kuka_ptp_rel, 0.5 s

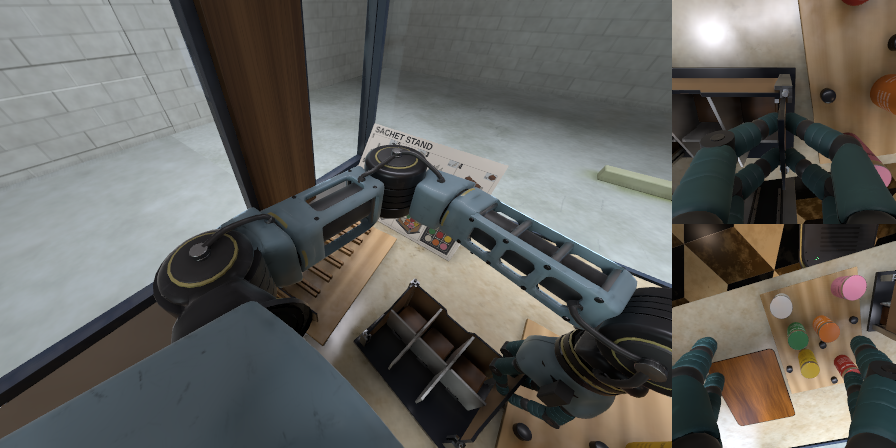R joints 10 121 16 117 -50 96 121, 342 -330 333, 0 0 -100, 0 100 0, 112, tips 19 -66 131, 19 66 131, -19 66 131, -19 -66 131. L joints 92 12 -90 103 -89 91 4, 369 -39 141, 0 2 -100, 5 -100 -2, 0, tips 19 6 131, 19 -8 131, -19 -7 131, -19 6 130. Torso joints 625. Base. Head 55 45. Camera 99 65 568, 40 58 -71, 82 -57 0

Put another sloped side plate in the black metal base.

R: PTP_REL {A1 -0.10, A2 0.05, A3 0.04, A4 -0.05, A5 0.01, A6 -0.04, A7 -0.02}
L: PTP_REL {A1 -0.71, A2 -0.10, A3 -0.77, A4 -0.14, A5 -0.74, A6 -0.70, A7 -0.17}
